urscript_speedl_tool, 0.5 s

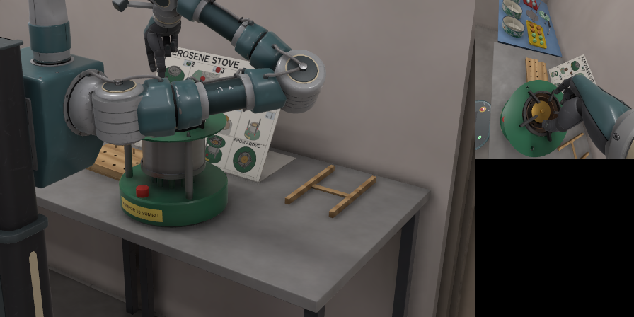R -174 498 1604, 2 100 -4, -32 4 95, 45, tips 15 6 125, 15 87 125, 6 44 74, -10 40 66, -22 39 59. Base. Camera 840, 0 40 91, 100 -1 0

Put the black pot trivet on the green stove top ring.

halt
